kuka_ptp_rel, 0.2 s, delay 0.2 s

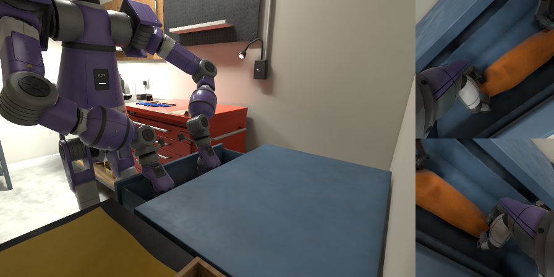R joints 56 17 -104 87 19 -65 94, 337 13 747, -21 0 -98, 98 3 -21, 15, tips 17 26 107, 17 68 108, 6 43 74, -10 40 66. L joints 54 53 -100 97 18 -41 77, 337 229 747, -21 2 -98, -97 10 21, 15, tips 17 -25 107, 17 -68 108, 7 -43 74, -10 -40 66. Torso joints 534. Base. Camera 865 -380 1156, -62 73 -28, 76 65 1

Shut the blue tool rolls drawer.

R: PTP_REL {A1 0.72, A2 2.53, A3 -0.22, A4 6.08, A5 -5.69, A6 -3.25, A7 1.91}
R: GRIP(14.8)
L: PTP_REL {A1 -2.28, A2 3.62, A3 3.05, A4 5.09, A5 -7.67, A6 -1.33, A7 4.45}
L: GRIP(15.8)
